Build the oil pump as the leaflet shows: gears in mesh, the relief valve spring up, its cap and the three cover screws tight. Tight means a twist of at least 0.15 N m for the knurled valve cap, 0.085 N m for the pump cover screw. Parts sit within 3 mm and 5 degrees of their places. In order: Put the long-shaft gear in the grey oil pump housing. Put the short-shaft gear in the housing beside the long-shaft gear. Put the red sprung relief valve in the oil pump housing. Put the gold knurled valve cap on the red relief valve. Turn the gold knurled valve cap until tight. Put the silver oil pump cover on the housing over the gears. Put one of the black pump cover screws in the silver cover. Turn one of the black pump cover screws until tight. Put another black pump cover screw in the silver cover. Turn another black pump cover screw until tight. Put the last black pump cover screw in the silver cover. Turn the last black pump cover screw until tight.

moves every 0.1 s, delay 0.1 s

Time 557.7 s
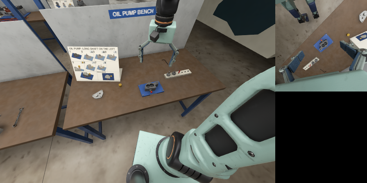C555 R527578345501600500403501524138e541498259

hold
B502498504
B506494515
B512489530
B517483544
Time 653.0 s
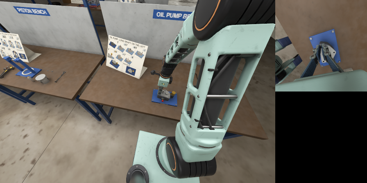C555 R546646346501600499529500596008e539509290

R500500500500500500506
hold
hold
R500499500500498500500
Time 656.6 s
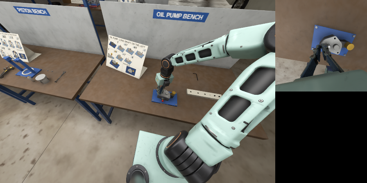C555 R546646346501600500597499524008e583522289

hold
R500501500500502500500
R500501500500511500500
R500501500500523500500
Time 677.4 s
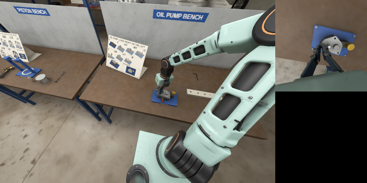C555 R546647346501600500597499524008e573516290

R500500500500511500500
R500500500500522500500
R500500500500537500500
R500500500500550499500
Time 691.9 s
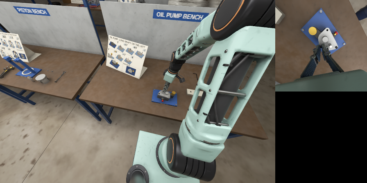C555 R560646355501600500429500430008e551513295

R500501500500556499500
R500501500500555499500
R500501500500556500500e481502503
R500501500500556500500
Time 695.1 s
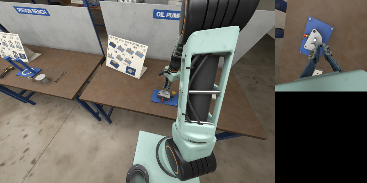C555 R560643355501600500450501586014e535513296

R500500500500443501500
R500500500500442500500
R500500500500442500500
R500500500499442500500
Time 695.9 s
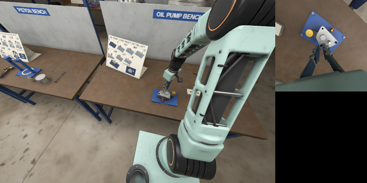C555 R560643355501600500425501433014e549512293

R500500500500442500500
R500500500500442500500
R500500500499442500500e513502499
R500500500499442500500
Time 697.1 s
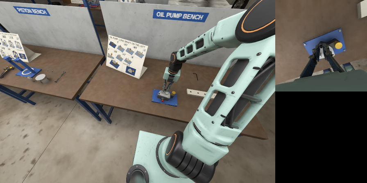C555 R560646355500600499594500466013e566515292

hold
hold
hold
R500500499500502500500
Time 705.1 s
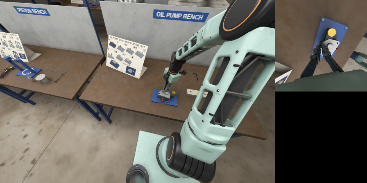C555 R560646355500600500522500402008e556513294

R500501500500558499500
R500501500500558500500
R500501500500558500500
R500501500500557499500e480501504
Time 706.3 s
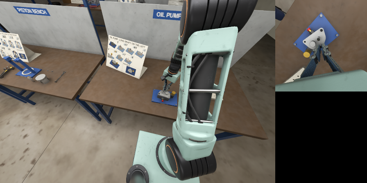C555 R560647354500600499434501575008e534515298

R500501500500558499500
R500501500500558499500
R500501500500558499500
R500501500500555499500
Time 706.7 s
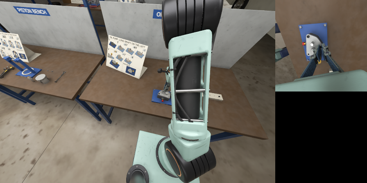C555 R560647354500600499516501599008e525517300

R500501500500545499500
R500500500500531499500
R500500500500516500500
hold
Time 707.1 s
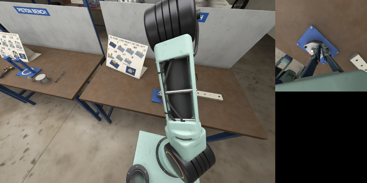C555 R560647354501600499574500567008e518520301

hold
R500500500500500500515
R500500500500500500506
hold
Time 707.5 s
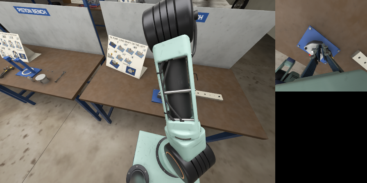C555 R560646354500600499577500564009e518520301

R500501500
R500500500500498500500
R500495500500491500500
R500490501500481500500
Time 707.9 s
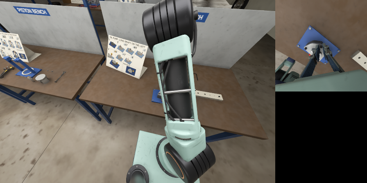C555 R560647354500600499576500565014e518520301

R500491501500464500500
R500495501500450500500
R500498501500444500500e516493496
R500500500500442500500
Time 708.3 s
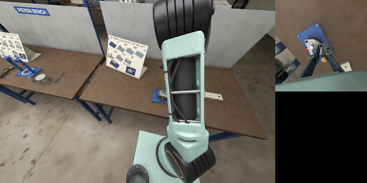C555 R560643355501600499535500594014e523517298

R500501500499441500500
R500500500499441500500
R500500500500442501500
R500499500500443501500
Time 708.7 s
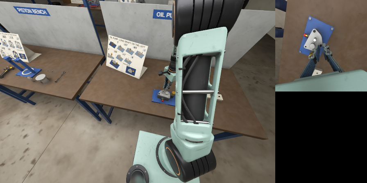C555 R560644355501600499449501586014e531514297

R501499500499443500500
R500500500499442500500
R500500500500442501500
R500500500500442501500
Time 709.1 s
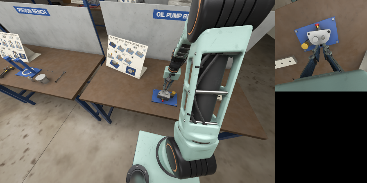C555 R560643355501600499401501516014e539513295

R500500500500442500500e512499498
R500500500500442500500
R499500500500442500500
R500500500500442500500
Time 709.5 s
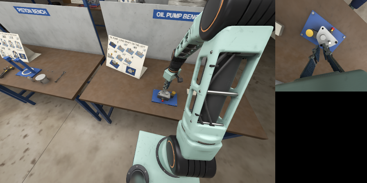C555 R560643355501600500426501433014e545512294

R500500500499441501500
R500500500499442501500
R500501500500442500500
R500501500500443500500
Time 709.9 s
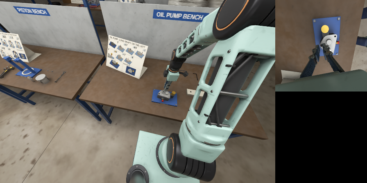C555 R560643355500600499505499400014e553512293

R500500500500442501500e513502498
R501501500500444501500
R500506499500457500500
R500510498500472500500
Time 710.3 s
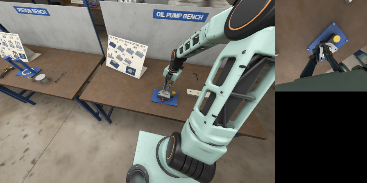C555 R560643355500600500580499440014e559513292

R500508499500483500500
R500504500500492500486
hold
hold
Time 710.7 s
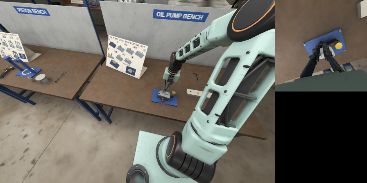C555 R560647355501600499594499466013e561514293

hold
hold
hold
R500500500500502500500
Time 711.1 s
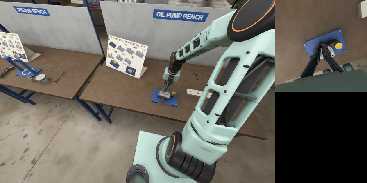C555 R560647355501600499594499466008e562514293

R500500500500511500500
R500500500500523500500
R500500500500538500500
R500500500500551500500
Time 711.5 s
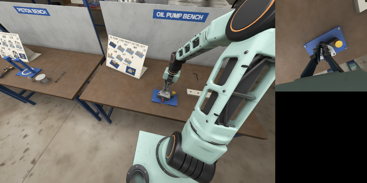C555 R560647355500600499586499450008e560514294

R500500500500557499500
R500500500500558499500
R500500500500558499500
R500500500500558500500
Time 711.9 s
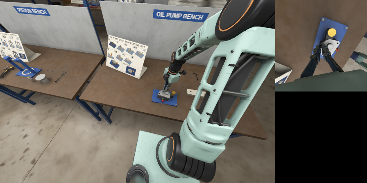C555 R560647354500600500533500405008e554513294

R500500500500557500500
R500500500500557499500
R500500500500557499500e479501504
R500500500500557499500
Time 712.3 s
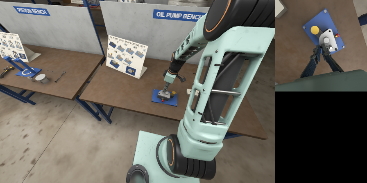C555 R560647354500600500438500421008e547513295

R500500500500558499500
R500500500500558500500
R500500500500558500500
R500500500500558500500
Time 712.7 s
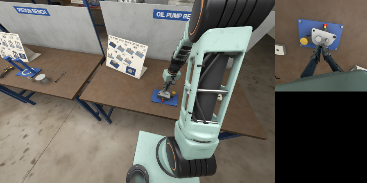C555 R560647354501600500400501497008e539514297

R500500500500557499500
R500500500500557499500
R500500500500558499500e478506504
R501500500501558499500
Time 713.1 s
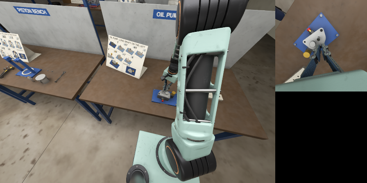C555 R560647354501600499434501575008e532515298

R500500500501557499500
R501500500500558499500
R500500500500557500500
R500500500500555499500
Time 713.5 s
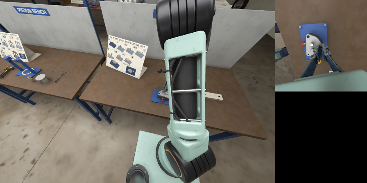C555 R560647354501600499516501599008e523518300

R500500500500544499500
R500500500500531499500e485507502
R500500500500516500500
hold
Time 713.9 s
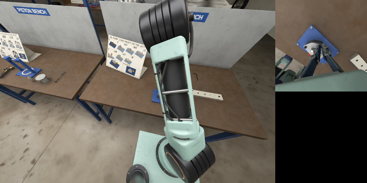C555 R560647354500600499574500567008e516522302

hold
R500500500500500499514
R500500500500500499506
hold
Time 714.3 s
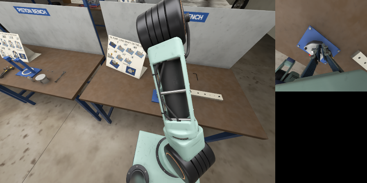C555 R560647354501600499577500564010e515522302

hold
R500499500500498500500
R500494500500491500500
R500490501500481501500
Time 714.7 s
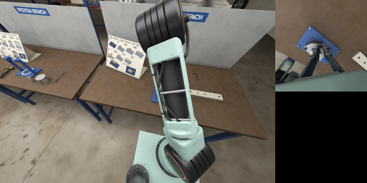C555 R560647354501600499576500565014e515522302

R500491501500465501500
R500495501500450500500
R500498500500443500500
R500500500500442500500
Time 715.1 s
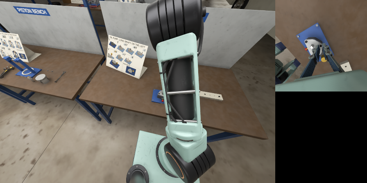C555 R560643355501600499535500594014e521518299

R500500500499442500500
R500500500499442500500e516495497
R500500500500442501500
R500500500500443501500
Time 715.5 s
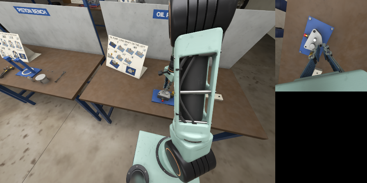C555 R560643355501600499449501586014e529515297

R501499500500442500500
R500500500499441500500
R500500500499442500500
R500500500500442501500
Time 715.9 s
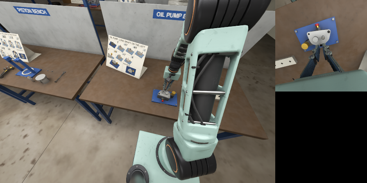C555 R560643355501600500401501515014e537513295

R500500500500441501500e514498498
R500500500500442500500
R500500500500442500500
R500500500499442500500
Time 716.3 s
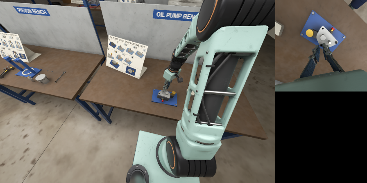C555 R560643355501600500419500441014e543512294

R500500500499442500500
R499501500500442501500
R500500500500443501500
R501500500500442500500
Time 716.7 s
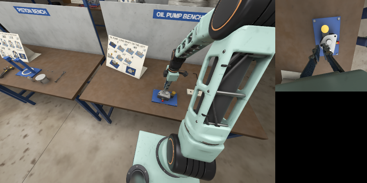C555 R560643355501600499505499400014e551512293

R500500500500441500500
R500501499500445501500e512502499
R500506499500458501500
R500511499500471500500
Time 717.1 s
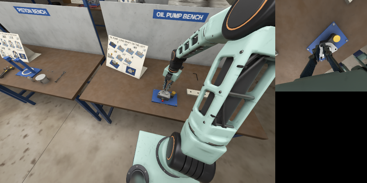C555 R560644355500600499580499439014e557513292

R500509499500483500500
R500504499500493500486
R500501500500498500500
hold
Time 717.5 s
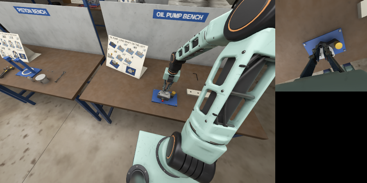C555 R560647354501600499594499465013e559514294

hold
hold
hold
R500500500500502500500
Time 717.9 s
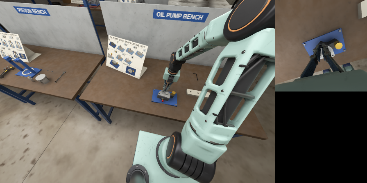C555 R560647354501600499594499466008e560514294

R500500500500511500500
R500500500500523500500
R500501500500538500500
R500501500500551499500
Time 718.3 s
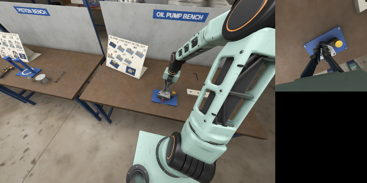C555 R560647354500600499586499450008e558514294

R500501500500557499500
R500501500500558499500
R500501500500558499500
R500501500500557499500
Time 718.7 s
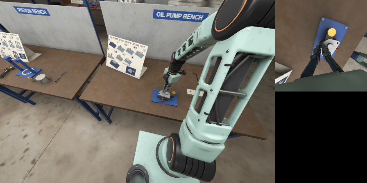C555 R560647355500600500521500402008e552513295

R500501500500557500500
R500501500500558500500e481501503
R500501500500558499500
R500501500500557499500
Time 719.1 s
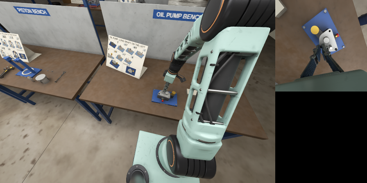C555 R560647355500600500438500421008e545513296

R500501500500557499500
R500501500500557500500
R500501500500557500500
R500501500500558499500
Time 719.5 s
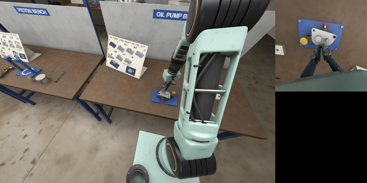C555 R560647355501600500400501496008e537514297

R500501500500558499500e478505504
R500501499500558500500
R500501499500558500500
R500501500500558499500
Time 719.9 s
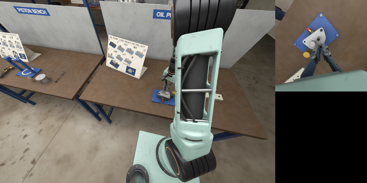C555 R560647354500600500434501575008e529516299

R500501500500557499500
R500500500500557499500e477509504
R500500500500558499500
R500500500500556499500
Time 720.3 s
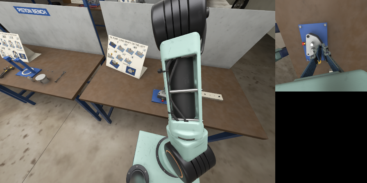C555 R560647354500600499516501599008e521519301

R500500500501544499500
R500500500501530499500
R500500500500516500500
hold
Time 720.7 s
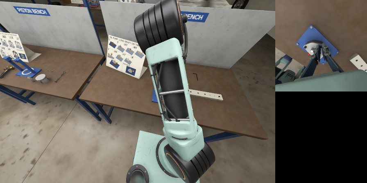C555 R560647354501600500574500568008e514523302

hold
R500500500500500500514
R500500500500500500506
hold
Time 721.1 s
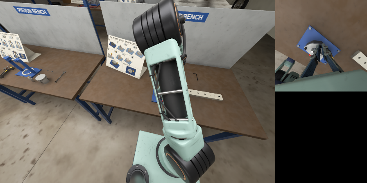C555 R560647354500600499577500564008e513523302

hold
R500500500500498500500
R500495501500491500500
R500489501500481500500e503494494
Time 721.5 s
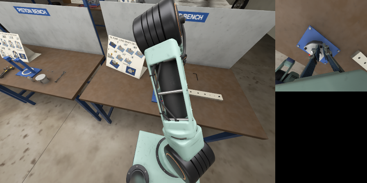C555 R560647354500600499576500565014e514523302

R500490500500465500500
R499495501500450500500
R500498501499443500500
R500499500499442500500
